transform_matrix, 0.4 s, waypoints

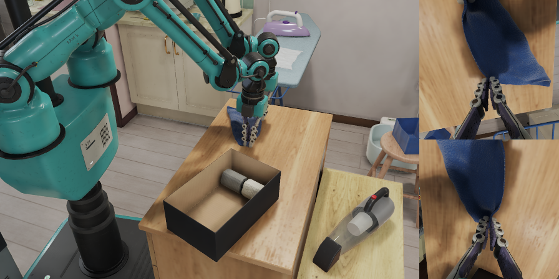R 554 131 20, -4 1 -100, 98 -21 -4, 3. L 574 296 20, -4 0 -100, -99 15 4, 3. Camera 670 -848 715, -20 80 -57, 98 22 -4
right matrix: 0.213 0.976 -0.044 0.554 0.977 -0.213 0.010 0.131 0.000 -0.045 -0.999 0.020; gripper: 0.003
left matrix: -0.145 -0.988 -0.042 0.574 -0.989 0.145 0.001 0.296 0.005 0.042 -0.999 0.020; gripper: 0.003

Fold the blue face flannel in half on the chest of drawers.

right matrix: 0.208 0.977 -0.048 0.546 0.978 -0.208 0.004 0.132 -0.006 -0.048 -0.999 0.054; gripper: 0.000
left matrix: -0.144 -0.989 -0.045 0.565 -0.990 0.144 0.002 0.299 0.005 0.044 -0.999 0.054; gripper: 0.000
